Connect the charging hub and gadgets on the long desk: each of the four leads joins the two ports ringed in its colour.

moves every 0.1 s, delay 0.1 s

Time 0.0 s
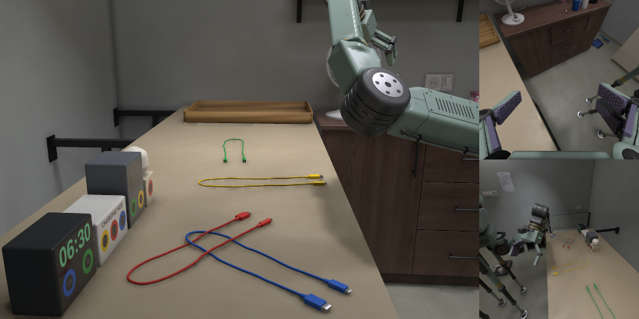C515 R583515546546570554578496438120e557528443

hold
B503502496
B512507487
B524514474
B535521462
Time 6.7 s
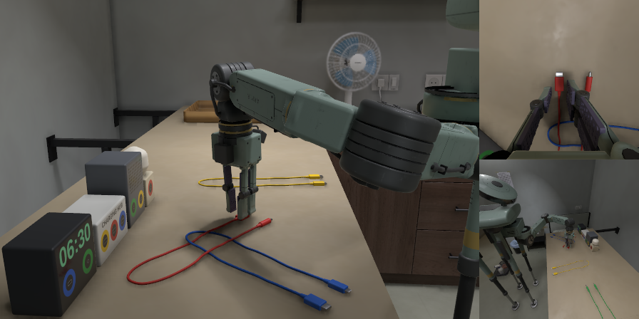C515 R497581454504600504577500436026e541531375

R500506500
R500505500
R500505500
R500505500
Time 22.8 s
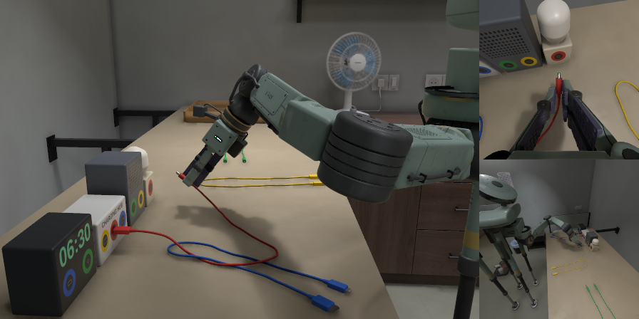C515 R471572475443581512523502597010e535536379

R478514509499490493500
R483513504499496497500
R489509501
R495505500
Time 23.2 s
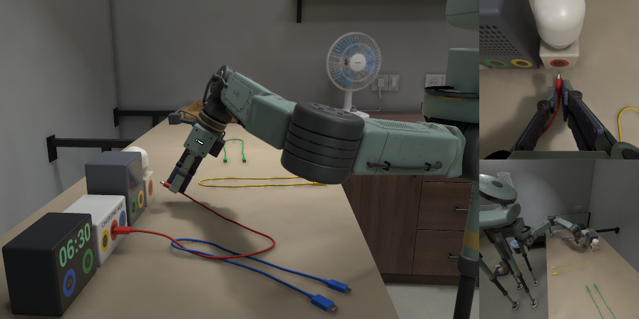C515 R462578478450587503509501600010e524534392

hold
R500500500
hold
hold
R499500500500500498500
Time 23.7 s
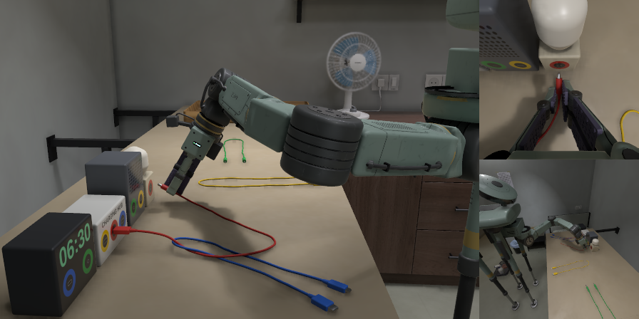C515 R462579478450587504509501600010e524535392

R499501500500500495500
R498502501500500492500
R498501501499500489500
R498499501499500487500
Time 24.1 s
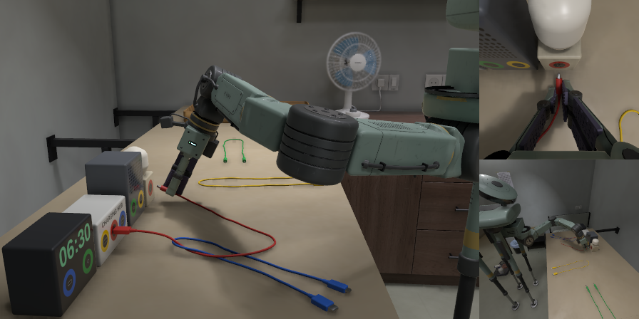C515 R461579479458591504509500600010e523535393

R497497501499500487500
R497497500499500488500
R497498500499500489500
R497498500499500489500
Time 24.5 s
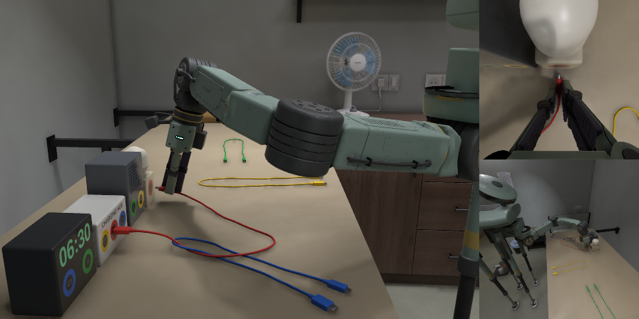C515 R460578479476597502509500600010e519534399

R497497500499500490500
R497497500499500491500
R496498500499500492500
R496499501499500494500
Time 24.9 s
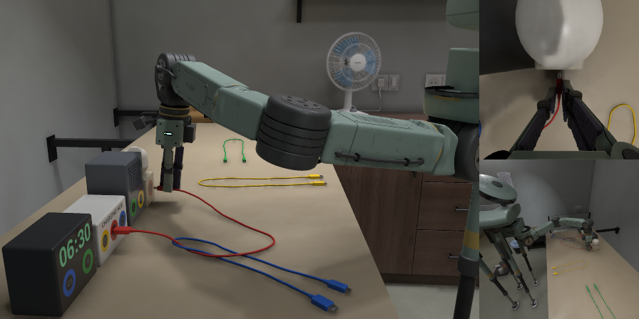C515 R458577479491600501509500600010e516533405

R496499501
R495499500
R495500500
R495500500
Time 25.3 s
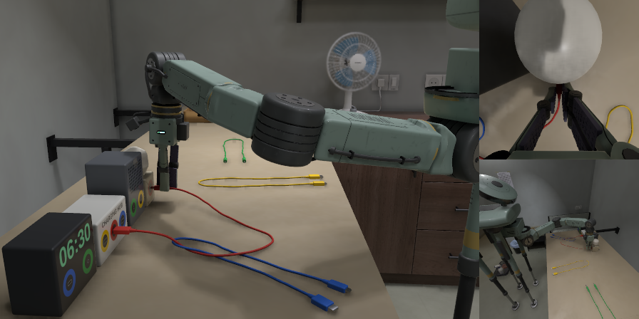C515 R457577479495600500509501600010e515533409

R495500500
R494500501
R493500501
R492500501
